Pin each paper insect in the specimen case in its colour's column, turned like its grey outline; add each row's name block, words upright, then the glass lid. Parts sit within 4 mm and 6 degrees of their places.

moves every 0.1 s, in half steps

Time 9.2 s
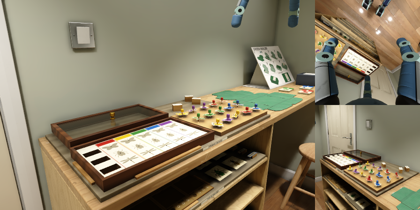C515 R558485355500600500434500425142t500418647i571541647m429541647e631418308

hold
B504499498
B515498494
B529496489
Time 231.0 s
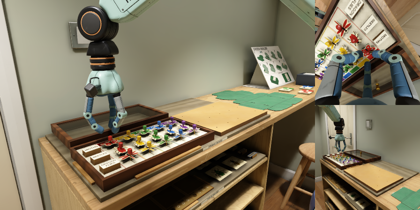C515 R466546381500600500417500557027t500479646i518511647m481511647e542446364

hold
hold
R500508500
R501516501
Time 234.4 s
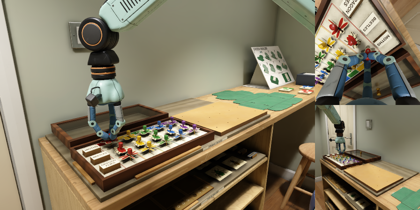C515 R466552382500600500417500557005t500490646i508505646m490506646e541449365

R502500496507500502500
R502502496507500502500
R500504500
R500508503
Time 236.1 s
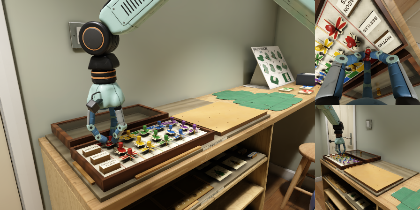C515 R466554382499600505418497556015t500485646i514508646m486508646e540448364

hold
hold
R500492500
R501482501t500495500i504503500m496502500
R505472503
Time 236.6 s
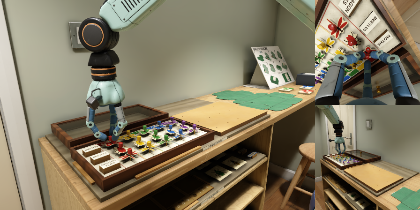C515 R466552382499600505418497556018t500483646i515508646m485509646e541448364

R514468506
R530474513
R550484523497500500500
R568492531
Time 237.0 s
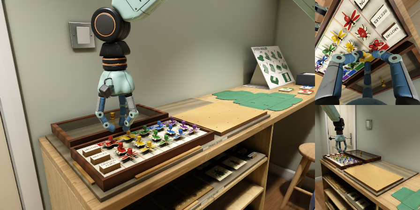C515 R474547386499600504417497556026t500479646i518511646m482510646e547442365

R582498537497500500500
R589500539496500498500
R593500540
R586500539499500499500
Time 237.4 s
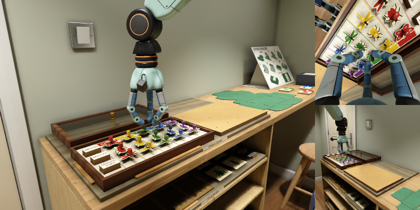C515 R494547395499600501418498557026t500479646i518511647m482510646e559435367

R576500534499500499500
R561500526
R543498518499502499500
R522500510
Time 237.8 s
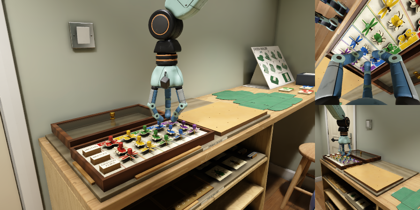C515 R505547400499600500418499557026t500479646i518511646m482510646e567431368

R510500505499500499500
R503500503
hold
hold
hold
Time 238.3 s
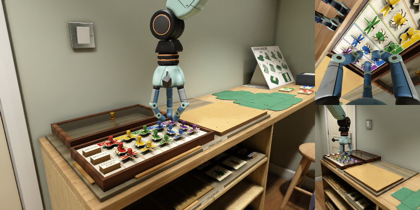C515 R506546400500600500418500557026t500479646i518511646m482510646e567431368

R501508499
R501518499
R501524499
R501526499
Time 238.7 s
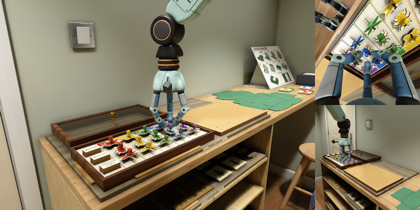C515 R507550400500600500418500557026t500479646i518511646m482510646e566432369

R500522500
R500518500
hold
hold
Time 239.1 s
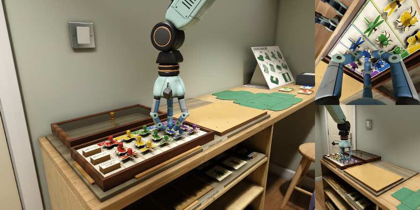C515 R507554400500600500418500557026t500479646i518511646m482510646e564433370

hold
Rt500504500i496497500m504498500
hold
Rt500504500i496497500m504498500
Rt500504500i496498500m504497500
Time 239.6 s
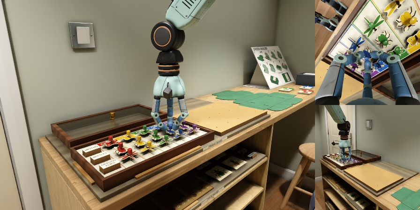C515 R507554400500600500418500557018t500483646i515508647m485509646e564433370

Rt500504500i496498500m504497500
Rt500504500i495498500m504497500
Rt500504501i495497500m505498500
Rt500504501i495497500m505498500
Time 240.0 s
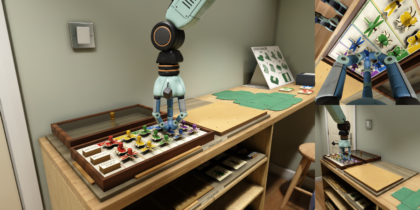C515 R507553400500600500418500557010t500487646i511506647m489506647e564433370

Rt500502498i496497497m505498497
Rt500508495i488493492m511493492
Rt500513491i482490487m518490487
Rt500514492i482490487m518490488
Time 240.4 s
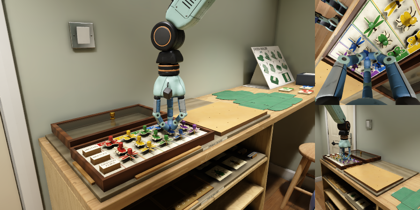C515 R507554400500600500418500557006t500489646i509505646m491505646e564433370

hold
Ri483490488
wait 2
R500498500
R500496500
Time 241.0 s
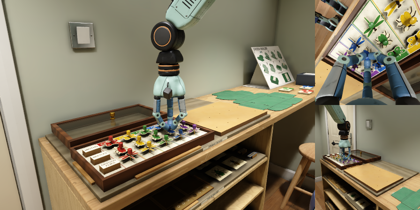C515 R507553400500600500418500557005t500489646i509505646m491505646e564433370

R500494500
R500494500
R500496500
R500498500
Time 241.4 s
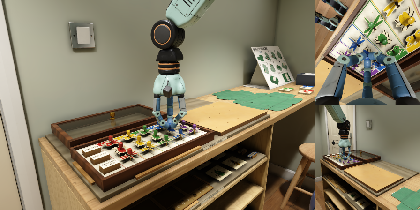C515 R507552400500600500418500557005t500489646i509505646m491505646e565432370

hold
hold
R500500500499502499500
R500498500499506499500
R499498501499508499500
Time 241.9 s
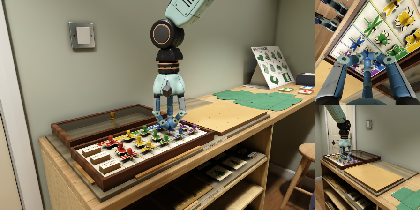C515 R507552400501600499419501559005t500489646i509505646m491505646e565433370

R499500501499508499500
R500504500i483491489m517489489
R501508499
R503508500
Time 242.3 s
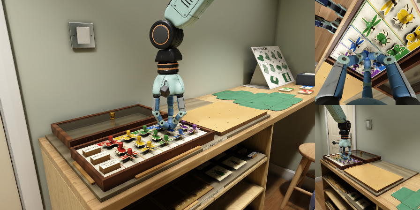C515 R507553400501600499421502561005t500489646i509505646m491505646e564433370

R503508500
hold
Rt500510495i487493492m513492492
Rt500503499i495497498m505497498
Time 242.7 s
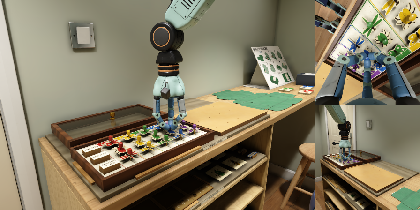C515 R507554400501600499421502561006t500489646i509505646m490505646e564433371

Rt500499500i501500500m499500500
Rt500497500i503502500m497502500
hold
hold
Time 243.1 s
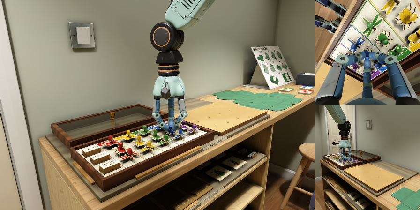C515 R507554400501600499421502561012t500486646i512507646m488506646e564433371

Ri502501500m498501500
Rt500499500i502501500
Rm499501500
Rt500498500
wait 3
R500492500
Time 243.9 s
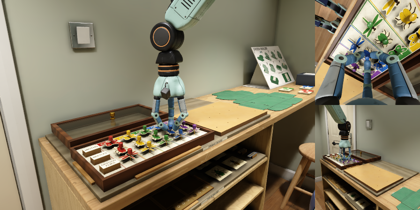C515 R507554400501600499421502561016t500483646i514508646m486508646e564433371

R500482500t500496500i505503500m496503500
R495474497
R488468492
R476476479500498500500
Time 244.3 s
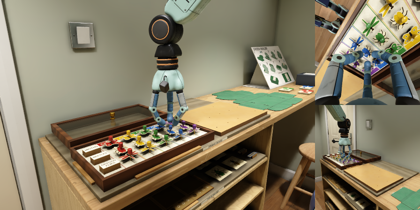C515 R506549400501600499421502561024t500480646i517510646m483510646e566432369

R459484467
R443492454500498500500
R434500444500496500500
R426500438501496501500
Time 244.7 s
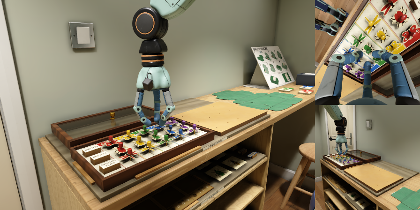C515 R494546390501600499420502560026t500479646i518511646m482510646e560434366

R424500436501496501500
R428500441
R436500450500496503500
R450500459
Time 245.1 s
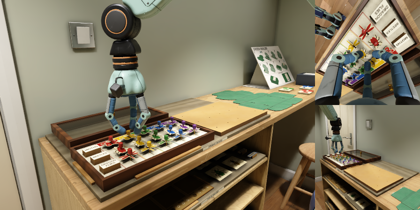C515 R479546377501600500418501557026t500479646i518511646m482510646e551438362

R466500471
R480500483
R491502492
hold
